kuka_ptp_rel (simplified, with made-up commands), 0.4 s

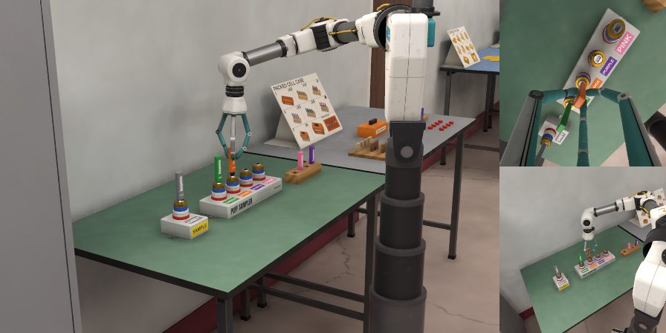R joints 76 61 -90 90 -98 74 55, 527 -325 170, 4 2 -100, -91 42 -3, 14, tips 0 -16 199, 9 7 199, -10 7 199. Torso joints 473. Base. Camera 182 1844 795, 13 -95 -29, -99 -13 -2

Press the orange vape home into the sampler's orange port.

PTP_REL {A1 -0.89, A2 -0.18, A3 -0.15, A4 -0.25, A5 -0.53, A6 -1.13, A7 0.14}
GRIP(0.0)
